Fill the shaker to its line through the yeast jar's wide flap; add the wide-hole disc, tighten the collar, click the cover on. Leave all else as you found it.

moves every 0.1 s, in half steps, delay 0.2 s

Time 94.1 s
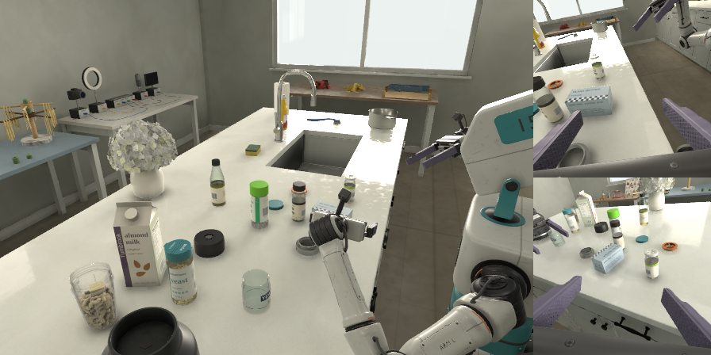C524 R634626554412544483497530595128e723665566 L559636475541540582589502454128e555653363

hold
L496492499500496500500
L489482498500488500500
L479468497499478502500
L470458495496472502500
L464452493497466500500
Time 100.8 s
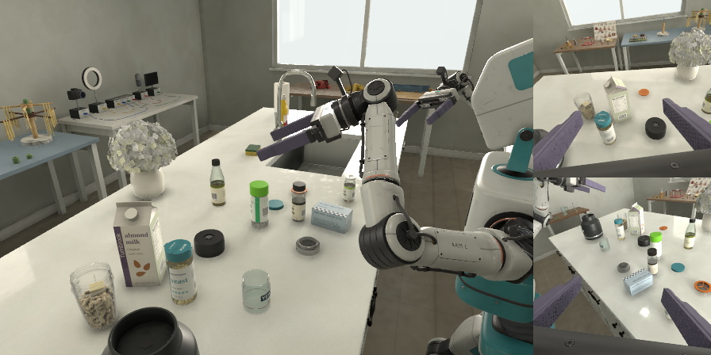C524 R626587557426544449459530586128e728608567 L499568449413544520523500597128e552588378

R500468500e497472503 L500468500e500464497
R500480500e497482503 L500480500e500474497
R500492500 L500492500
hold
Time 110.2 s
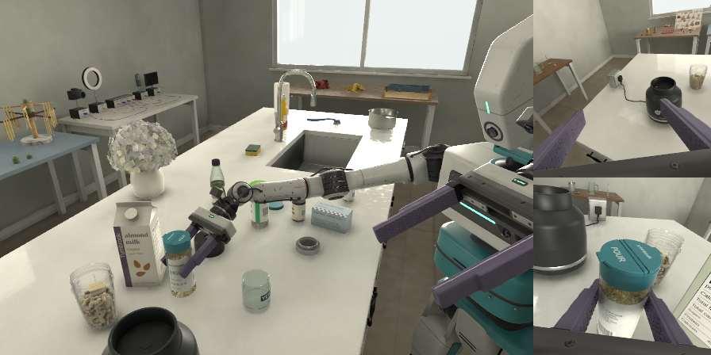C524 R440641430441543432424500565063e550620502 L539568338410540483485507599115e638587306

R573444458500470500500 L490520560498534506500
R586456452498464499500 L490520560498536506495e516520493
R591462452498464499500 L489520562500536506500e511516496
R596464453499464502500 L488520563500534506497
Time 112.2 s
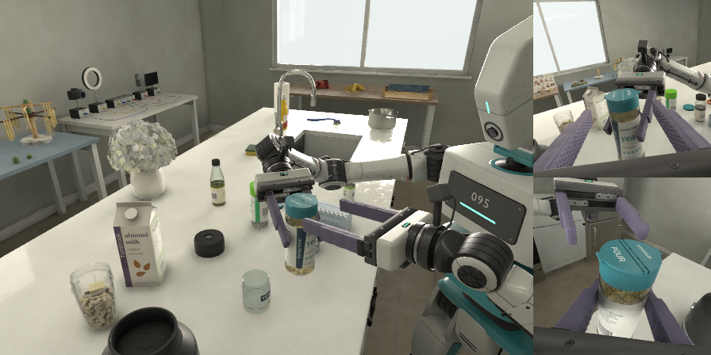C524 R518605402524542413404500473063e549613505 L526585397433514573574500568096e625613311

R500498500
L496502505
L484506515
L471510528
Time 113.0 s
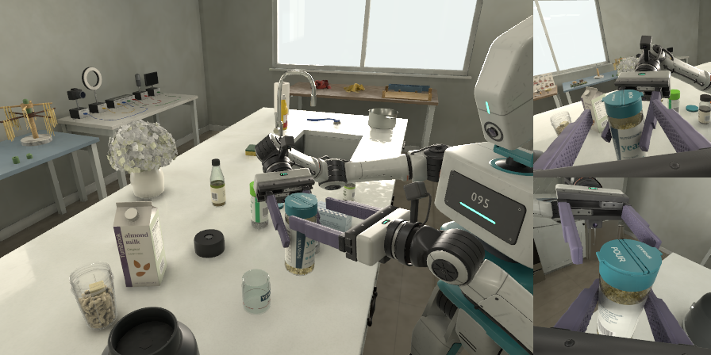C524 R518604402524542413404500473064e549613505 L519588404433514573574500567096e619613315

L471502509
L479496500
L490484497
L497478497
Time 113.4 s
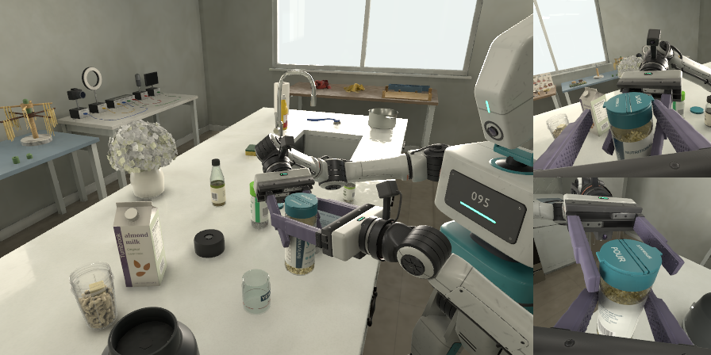C524 R518604402524542413404500473064e549613505 L511589409433514573574500567096e612613320

L500472497
L500464497
L498458496
L495452493
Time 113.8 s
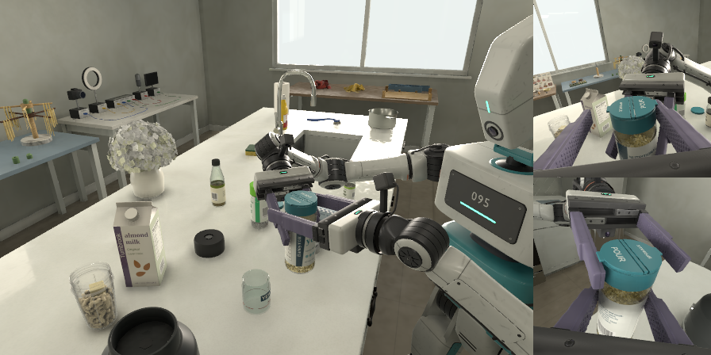C524 R518603402525542412404500473064e549612505 L510586409434515573574501567096e610611321

L489454485
L483480483
L480490483
L483496486
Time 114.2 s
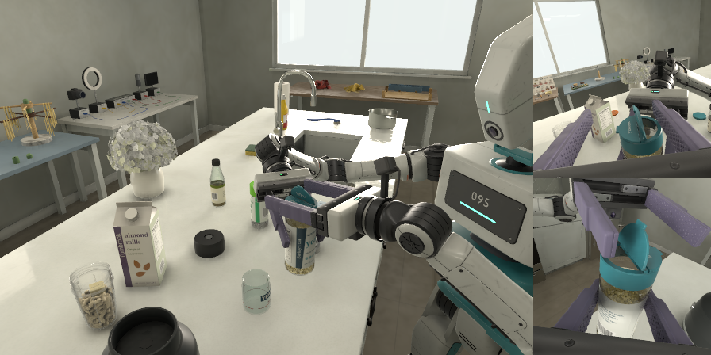C524 R518605402524542413404500473064e549613505 L509578407433514573574500567096e608608322

L491500492
hold
hold
hold
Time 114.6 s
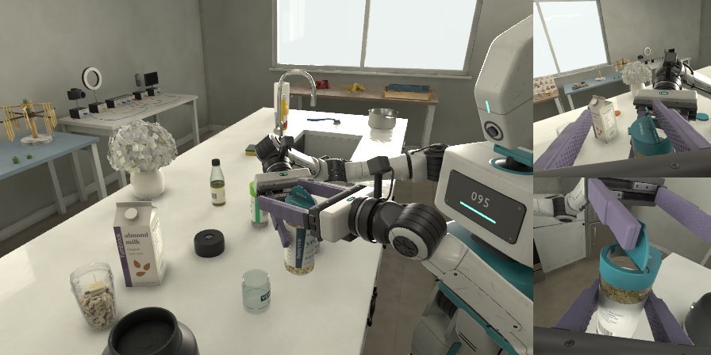C524 R518605402524542413404500473063e549613505 L506578404433514573574500567096e607607323

hold
hold
hold
R507488514500504500500 L513498485
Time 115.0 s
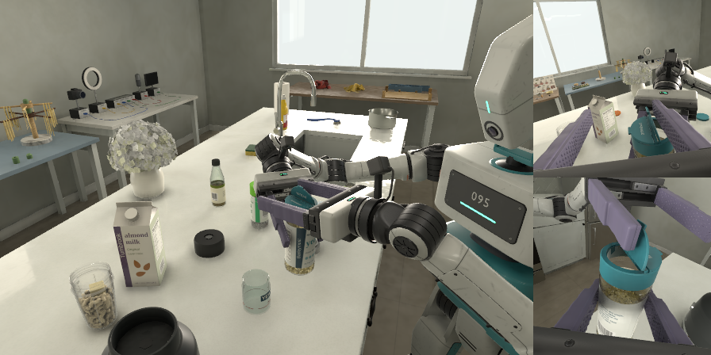C524 R518604402524542413404500473064e549613505 L506578404433514573574500567096e607607323

R515474529500510500500 L529494469
R524458549500516500500 L543492453
R532442564497520500500 L548498441
R535436570497522503500 L539514452
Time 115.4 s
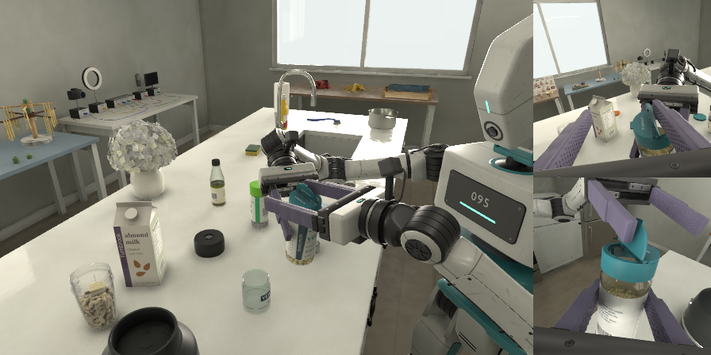C524 R520602406520544412402501479064e550613509 L510576400433513573574500567097e610608321

R535442567499520502500 L522528469497498497500
R531452553497512500500 L499554489495496496500
R517472536498508499500 L484574515494496498503
R507486516500506500500 L472590526495494496500
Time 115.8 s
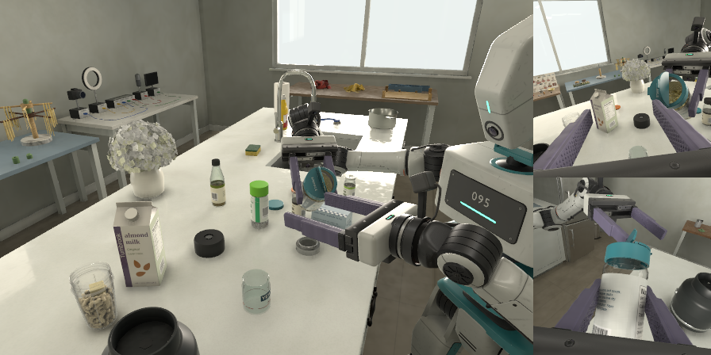C524 R527589420504543410400500496062e555610527 L517580392433515573574499568096e619610314

R502494504 L471594533495494496504
L472596536494496495500
L472594539494498495500
L472592542495496493500
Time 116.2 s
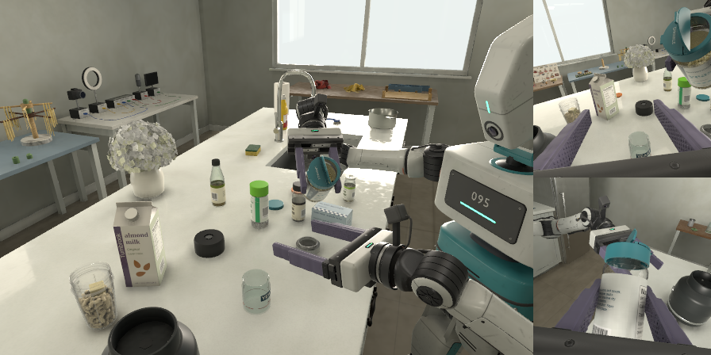C524 R529586423501542409400500499062e557609531 L512600398431520570571500570100e618616316

L472592545495496493503
L474588549494498495500
L476586553492500493500e469516534
L477580557492502493500
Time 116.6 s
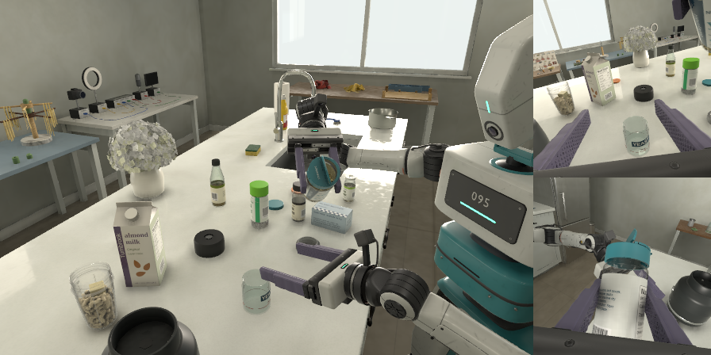C524 R529586423501542409400500499062e557608531 L505621408431526567570500572103e614622321

L480570557494502492503
L485552548495500493500
L490532533495500496500
L496516517
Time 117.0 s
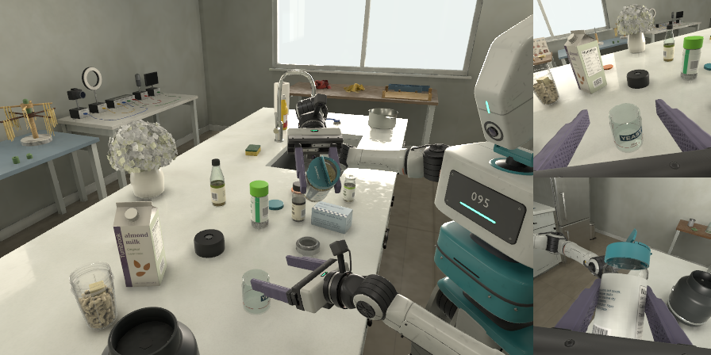C524 R529586423501542409400500499062e557609531 L501637420433533567571500571106e607626330

hold
hold
hold
hold
L504482498502504501495
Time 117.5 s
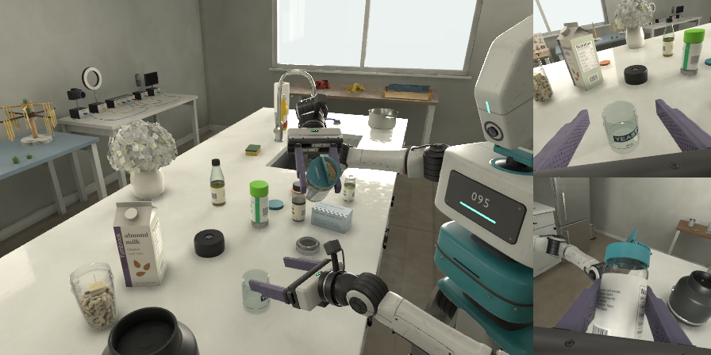C524 R529586423501542409400500499062e557609531 L500640423433534566570500571106e604628333

L508464497502508501482
L518444494503512503500
L525428492505518504466
L532416490505522504500
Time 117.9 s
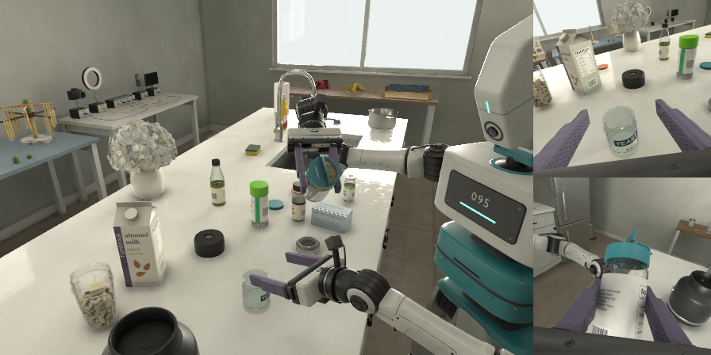C524 R529586423501542409400500499062e557609531 L501635423436533569573500568102e604626332

R502502501500498500500 L540414490505526504482
R502512507500494500500 L549418486506528505500
R504524514500488500500 L556426484507530504482
R507540519500480500500 L564438484507532504500
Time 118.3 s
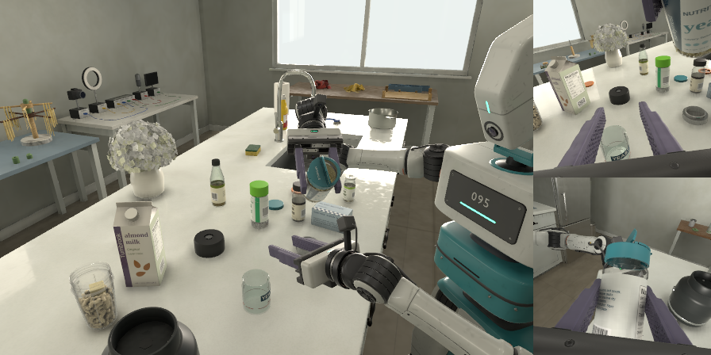C524 R529587423502542409400500498062e557609531 L509617421448529581584500554054e605622329

R508548525500476500500 L568452482507532504485
R507542522501478498500 L568470479506530502500
R505530515503484500500 L565482479504528501494
R505514507 L551492483503522500500
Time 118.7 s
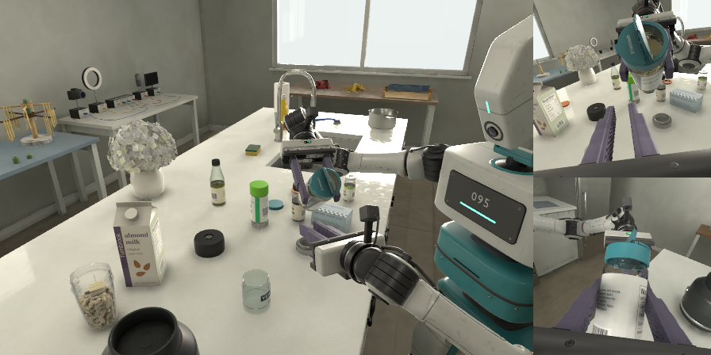C524 R530596428515542410401500483062e559614532 L523604416468523592594501533021e607621327

R502504501 L536500489503514500500
L520502496501508498500
hold
hold
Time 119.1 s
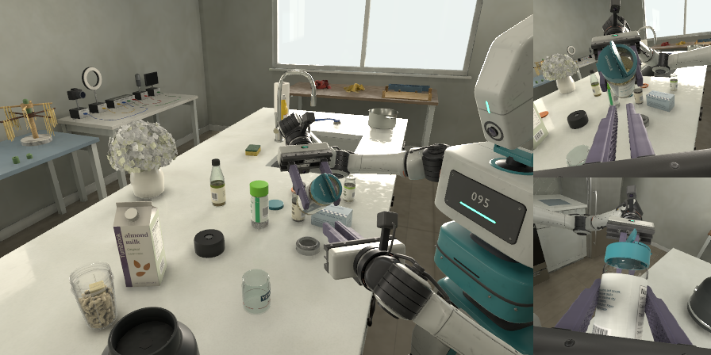C524 R531599429520543412402500478062e559615532 L534603413481521596598500520015e609623325

hold
L499490510
L496478520
L496472526
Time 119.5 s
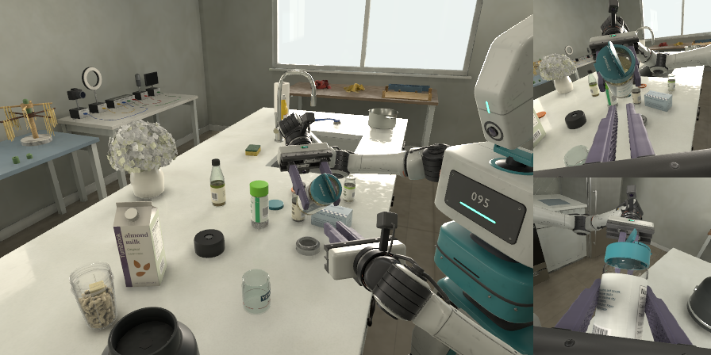C524 R531599429520543412402500478062e559615532 L534603413482521596598500519015e609623325

L495470525
L496474520
L498480514
L499480510
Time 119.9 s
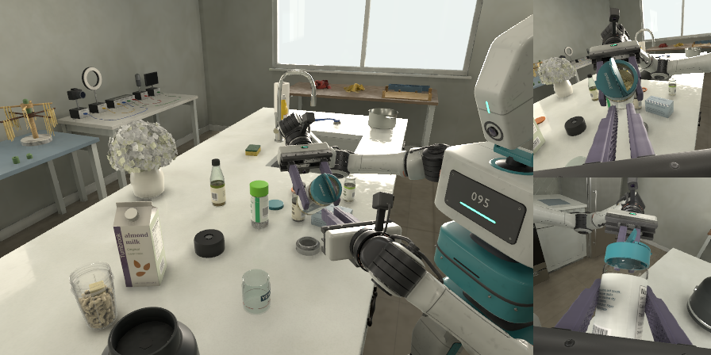C524 R531599429520543412402500478062e559615532 L533596419482521596598500519015e606619327

L498480509
L498476511
L498474514
L498472517
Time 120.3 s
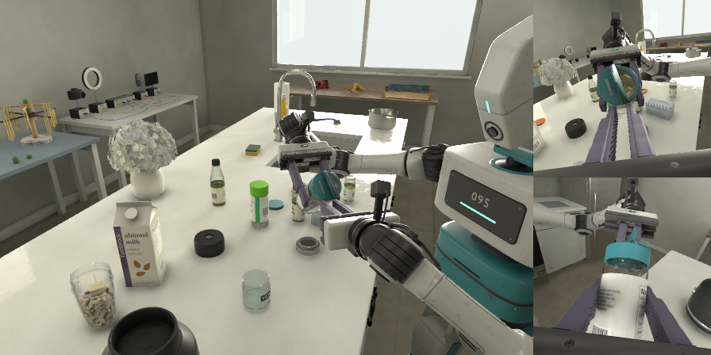C524 R530597430519541411402499479063e559616532 L532593420482522596598500519015e604617329

L498478514
L498480517
L497482519
L497484519
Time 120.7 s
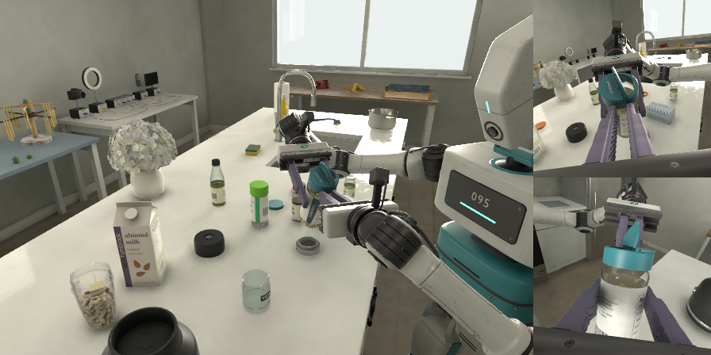C524 R530598430520542411402500478063e559616532 L532589423481522596598500519015e602614330

L497486519
L497488519
L498490517
L500492513
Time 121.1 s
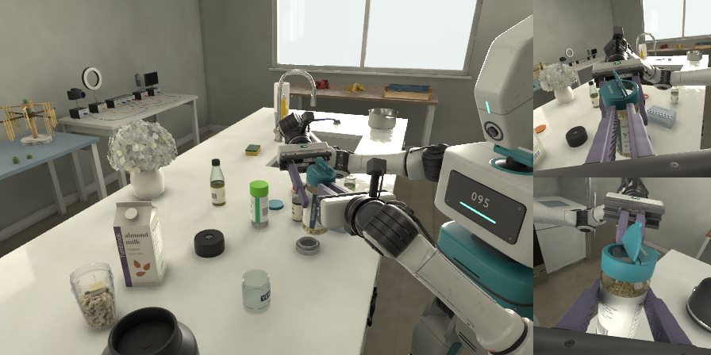C524 R530598430519542411402500479063e559616532 L531586426481521596598500519015e600612332

hold
L501498508
L501498508
hold
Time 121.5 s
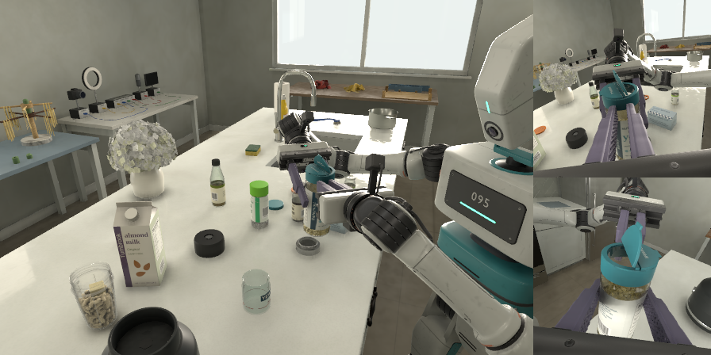C524 R530598430519541411402500479062e559616532 L531585427481521596598500519015e599611332

hold
L504498495
L507498477502500501505
L504504456500498500500
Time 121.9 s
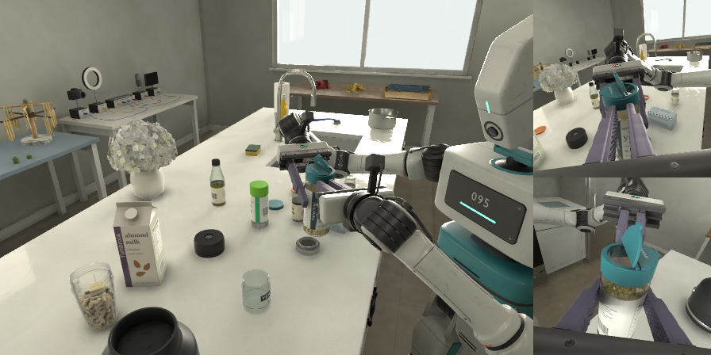C524 R530598430519541411402500479062e559616532 L531585427481521596598500519015e599611332

L498520441498496499519
L482542447496490499500
L461566466493484499536
L445580484493482499500
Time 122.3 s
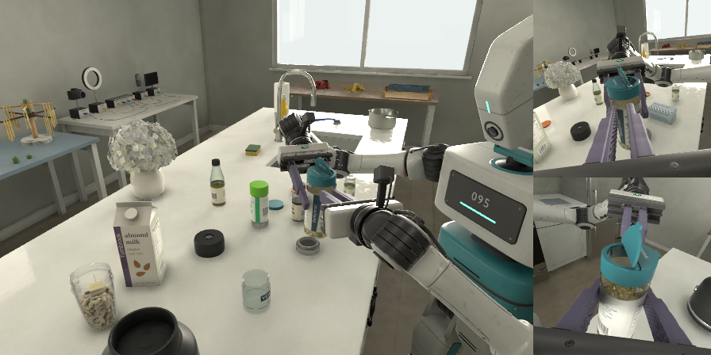C524 R531599429520543412402500478062e559615532 L531587417479522595598500522021e603613328

L437588493494478498517
L441592502493478496500
L444592507493478496517
L444592516494476498500
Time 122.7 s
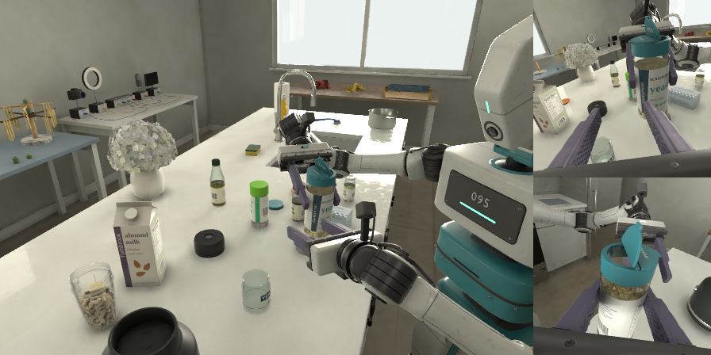C524 R531599429520543412402500478062e559615532 L519606413465527590593500536068e605618327

L445594521494476498514
L449588525494478498500
L454582526496478499507
L464568524497482497500
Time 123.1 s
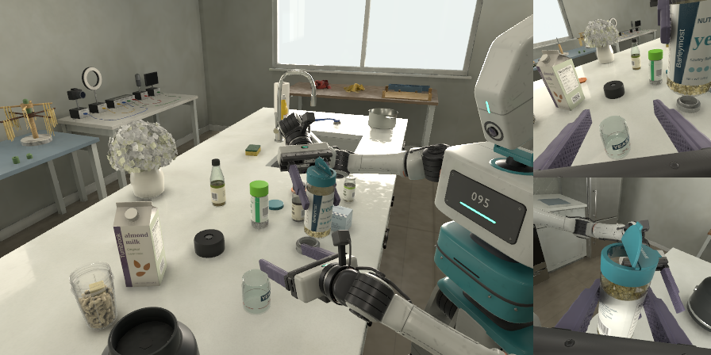C524 R531599429520543412402500478062e559615532 L506626417451532581586500551099e605625331

L473550519498488499500
L485528511498492499500
hold
L500500500
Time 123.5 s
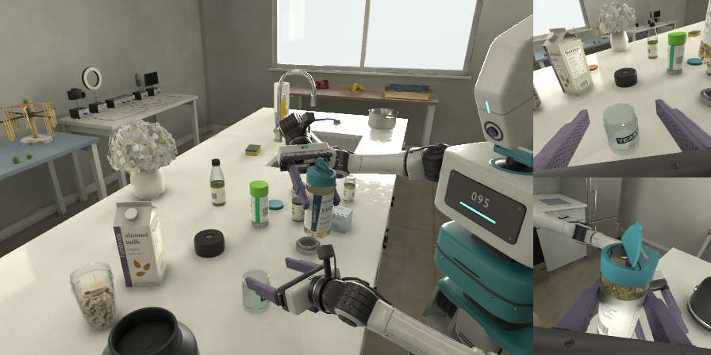C524 R531599429520543412402500478062e559615532 L499640422443534575579500561106e603629336

hold
hold
L496508505
L489520509
L480536517
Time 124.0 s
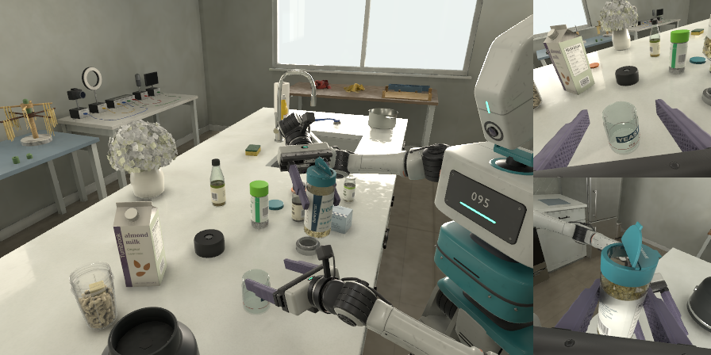C524 R531599429520543412402500478062e559615532 L499640422442534574579500562106e603629336

L472550523
L469556526
L472556526
L476548524
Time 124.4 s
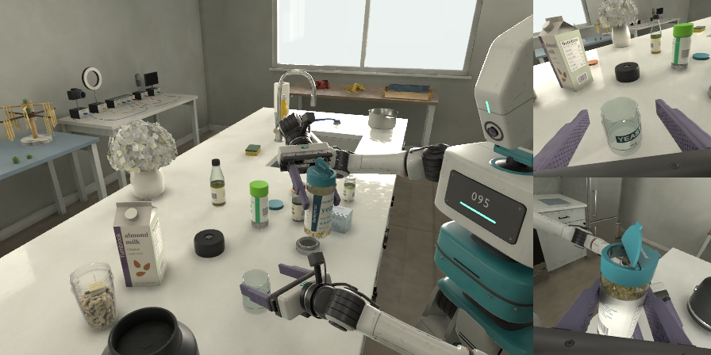C524 R531599429520543412402500478062e559615532 L495648426443534574579500561106e600632342

L480540520
L484532515
L488528514
L494518510
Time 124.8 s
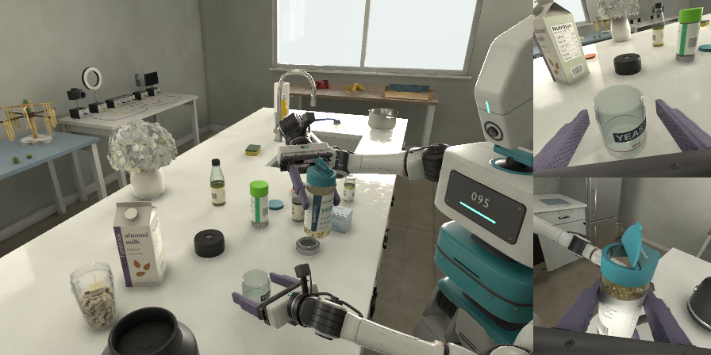C524 R531599429520543412402500478062e559615532 L489659431443534574579500561106e597636352

L497508503
hold
hold
L500500500500500500460
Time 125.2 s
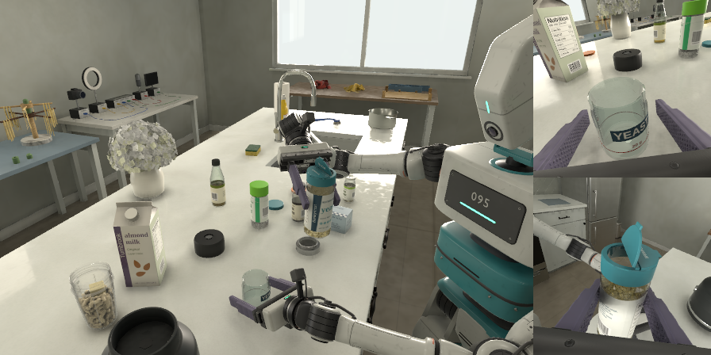C524 R531599429520543412402500478062e559615532 L488663434442534574579500561106e597638356

L500500500500500500460
L500500500500500500460
hold
L502498501500500500477
hold
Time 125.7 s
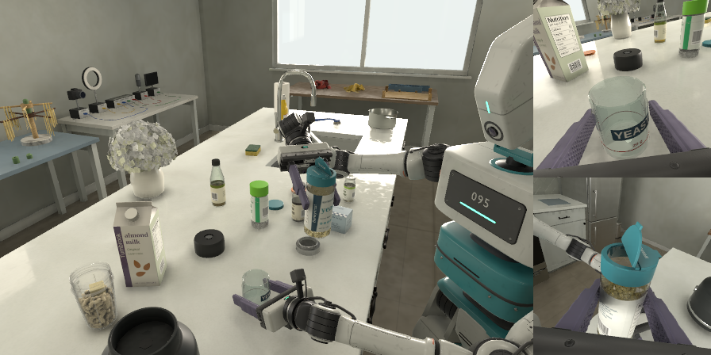C524 R531599429520543412402500478062e559615532 L487663433442534574579500562074e597638356

L500498500
hold
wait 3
R497490497496500505500 L500486500
R491478492492500509500 L500468500
